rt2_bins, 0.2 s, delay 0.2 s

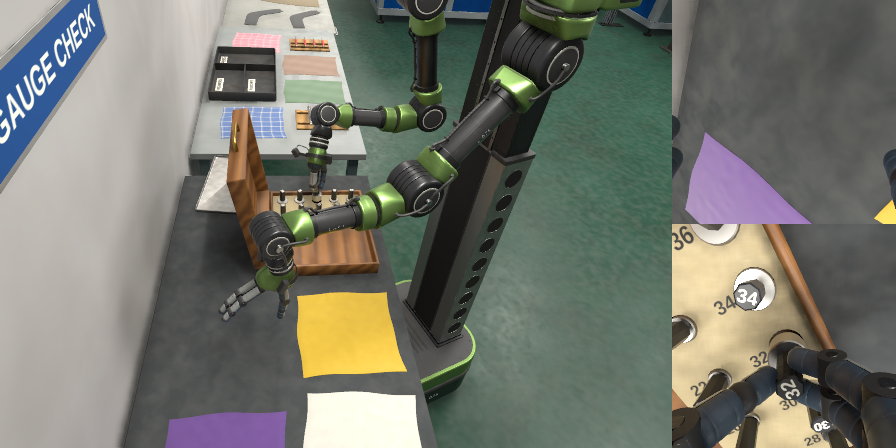R 364 -217 88, -4 0 -100, -67 -75 3, 5, tips 0 -11 144, 12 11 146, -12 12 146. L 727 221 135, 48 0 -88, -88 0 -48, 126, tips 0 75 145, 12 -74 147, -12 -74 147. Base. Camera 919 875 1015, -38 -65 -66, -89 45 7

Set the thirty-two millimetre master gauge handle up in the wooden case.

0 128 128 124 128 128 128 255 128 128 128 128 128 128 128 128 128 128 128 128 128 128 128 0 128 128 128 128 128 128 128 128 128 128 128 128
